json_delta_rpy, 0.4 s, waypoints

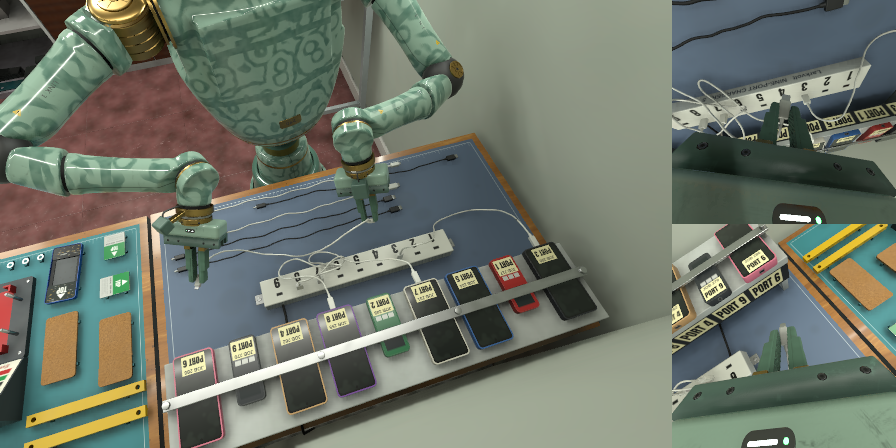R 427 -339 146, 58 -40 -71, -56 -83 0, 11. L 463 53 130, 45 0 -89, 51 82 26, 15. Base. Camera 781 -194 832, -42 21 -88, 47 88 -1

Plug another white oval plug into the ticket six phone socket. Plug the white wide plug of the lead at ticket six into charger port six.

{"right": {"position": {"x": 40.0, "y": -47.4, "z": -0.7}, "rotation": {"roll": -0.2, "pitch": -0.2, "yaw": 20.3}, "grip": 0.00}, "left": {"position": {"x": 12.6, "y": -89.1, "z": -7.7}, "rotation": {"roll": -20.3, "pitch": -10.3, "yaw": 17.4}, "grip": 0.00}, "base": {"forward": -0.1, "left": 0.0, "turn_left": 0.0}}
